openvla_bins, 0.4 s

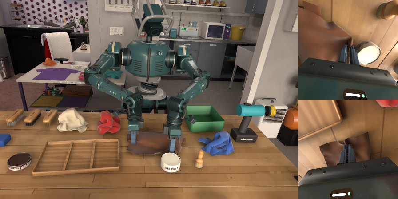R -75 193 967, -6 90 42, -3 -43 90, 2. L 98 217 902, -6 95 31, 3 32 -95, 10. Base. Camera 604, 6 -90 -43

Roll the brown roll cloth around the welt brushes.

128 125 127 128 128 129 0 128 128 126 129 128 127 33 128 128 128
